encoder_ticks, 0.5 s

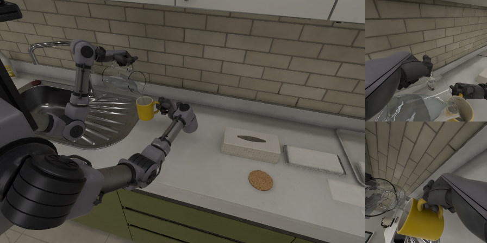R joints 40 -7 63 76 -74 21, 623 52 156, -39 92 0, 91 39 -13, 0, tips 33 82 80, 20 28 89, 5 26 82, -12 41 58, -27 36 55. L joints 39 -4 115 20 -96 22, 611 153 306, 26 -52 -81, -96 -3 -29, 0, tips 48 -86 84, 22 -45 71, 5 -45 61, -12 -44 56, -28 -42 56. Torso joints 478. Base. Camera -3 -522 749, 65 41 -64, 56 -83 3
2502,1968,2761,2913,1201,2281,0,33,82,80,20,28,89,5,26,82,-12,41,58,-27,36,55,2495,2004,3358,2274,959,2303,0,48,-86,84,22,-45,71,5,-45,61,-12,-44,56,-28,-42,56,478,0,0,2048

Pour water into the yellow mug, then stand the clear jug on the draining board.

2506,1967,2755,2914,1202,2281,0,31,75,88,20,28,84,5,25,75,-12,39,62,-27,36,55,2515,1981,3349,2232,934,2267,0,43,-88,83,22,-46,66,5,-48,58,-12,-45,54,-28,-43,55,479,0,0,2048
